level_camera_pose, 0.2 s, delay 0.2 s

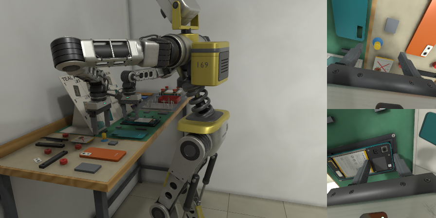R -182 381 1253, -1 100 0, -95 0 30, 57. L -269 347 995, 0 100 -1, -29 -1 -96, 87. Base. Camera 410, -1 27 96, 100 3 0
R455595563499600500405500530057 L433587499500600499471499404087 B500500500

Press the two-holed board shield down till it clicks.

R455594564
